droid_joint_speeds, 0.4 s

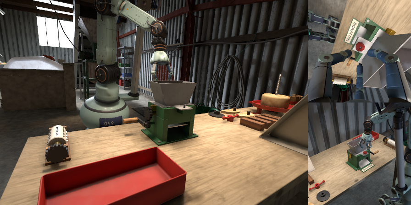R joints -34 -9 120 -14 53 43, 313 173 237, 15 -1 -99, 99 -4 15, 45, tips 0 -31 146, 27 15 147, -26 16 146. Torso joints 158. Base. Camera 996 -246 314, -85 48 -22, 49 87 5

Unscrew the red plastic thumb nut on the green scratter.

[0.00, 0.24, 0.14, -0.17, -0.33, 0.69, 0.68, 0.000, 0.000, 0.000, 0.000, 0.000, 0.000, 0.000, 0.000, 0.000, 0.000, 0.000, 0.000, 0.000]
